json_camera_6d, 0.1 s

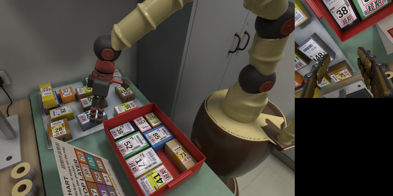R -197 57 685, -28 74 61, 4 64 -77, 63. Base. Camera 672, 5 -76 -65
{"arm": {"position": [-0.197, 0.057, 0.685], "rotation": [0.959, 0.194, 0.208, 0.036, 0.642, -0.766], "gripper": 0.063}, "base": [0.000, 0.000, 0.000]}

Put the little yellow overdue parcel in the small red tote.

{"arm": {"position": [-0.237, 0.043, 0.699], "rotation": [0.926, 0.347, 0.149, -0.116, 0.636, -0.763], "gripper": 0.063}, "base": [0.000, 0.000, 0.000]}
